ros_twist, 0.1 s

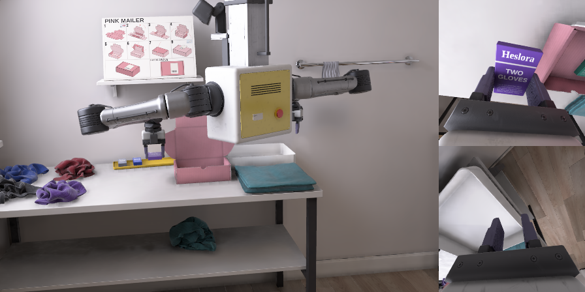R 219 -488 144, -1 0 -100, -86 -51 0, 34. L 368 212 120, 0 0 -100, -53 -85 0, 57. Base. Camera -1405 1328 591, 75 -63 -21, -64 -76 -3

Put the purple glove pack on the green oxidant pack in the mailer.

right_twist: {linear: {x: 0.000, y: 0.000, z: 0.000}, angular: {x: 0.00, y: 0.00, z: 0.00}}
right_gripper: {position: 0.034}
left_twist: {linear: {x: -0.126, y: -0.203, z: -0.005}, angular: {x: 0.00, y: 0.00, z: 0.00}}
left_gripper: {position: 0.055}
cmd_vel: {linear: {x: 0.000, y: 0.000}, angular: {z: 0.00}}
